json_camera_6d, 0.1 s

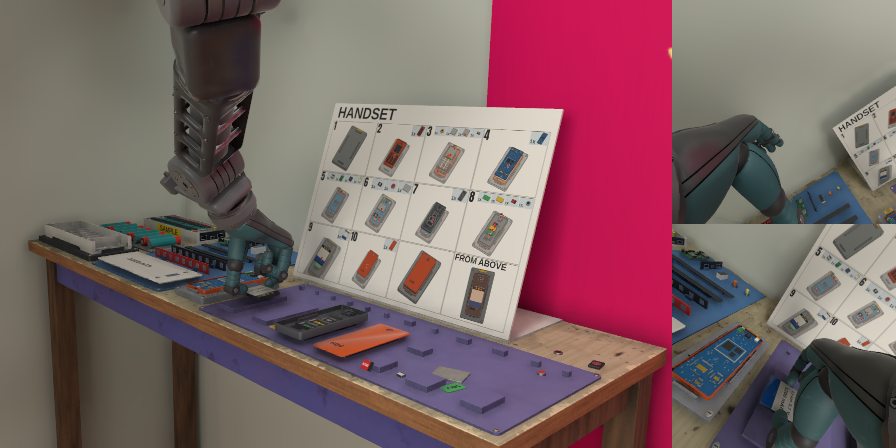R -113 100 994, -6 97 23, 68 -13 72, 22, tips 17 21 107, 17 71 108, 6 45 63, -10 44 55. L -174 -362 1132, -2 98 18, -72 11 -68, 96, tips 15 12 123, 21 -106 124, 4 -106 125, -13 -107 122. Base. Camera 296, 2 -98 -18
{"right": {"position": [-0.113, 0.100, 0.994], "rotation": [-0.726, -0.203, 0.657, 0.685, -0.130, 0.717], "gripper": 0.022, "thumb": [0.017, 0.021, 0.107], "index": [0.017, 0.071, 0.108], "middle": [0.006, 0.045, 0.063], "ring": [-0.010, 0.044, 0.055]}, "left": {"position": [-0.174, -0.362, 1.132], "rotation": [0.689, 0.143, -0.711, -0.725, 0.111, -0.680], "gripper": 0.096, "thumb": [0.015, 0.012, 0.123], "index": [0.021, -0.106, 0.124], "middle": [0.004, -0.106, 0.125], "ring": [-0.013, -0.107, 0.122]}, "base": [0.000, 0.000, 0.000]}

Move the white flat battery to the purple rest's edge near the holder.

{"right": {"position": [-0.115, 0.101, 0.996], "rotation": [-0.734, -0.205, 0.648, 0.677, -0.135, 0.724], "gripper": 0.007, "thumb": [0.017, 0.029, 0.104], "index": [0.018, 0.062, 0.105], "middle": [0.006, 0.045, 0.063], "ring": [-0.010, 0.044, 0.055]}, "left": {"position": [-0.174, -0.362, 1.132], "rotation": [0.689, 0.143, -0.711, -0.725, 0.111, -0.680], "gripper": 0.096, "thumb": [0.015, 0.012, 0.123], "index": [0.021, -0.106, 0.124], "middle": [0.004, -0.106, 0.125], "ring": [-0.013, -0.107, 0.122]}, "base": [0.000, 0.000, 0.000]}
